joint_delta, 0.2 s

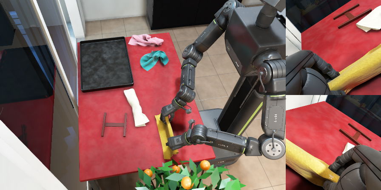R joints 34 0 -72 82 -1 -73 79, 461 141 39, 0 21 -98, 100 0 0, 4, tips 13 30 103, 20 46 105, 5 46 104, -8 36 47, -18 35 42. L joints 1 50 -24 107 34 -48 37, 464 271 39, 0 -21 -98, -100 0 0, 9, tips 13 -22 105, 21 -43 106, 5 -44 104, -8 -36 47, -18 -35 43. Torso joints 760. Base. Camera 705 749 1161, -10 -58 -81, -99 16 1

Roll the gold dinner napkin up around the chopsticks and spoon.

R501500502506502495498496t500507498i499495498m500496499r500499501l501499501 L502505500503509499496491t501487497i496510496m499503498r500501500l500500500 B500500500
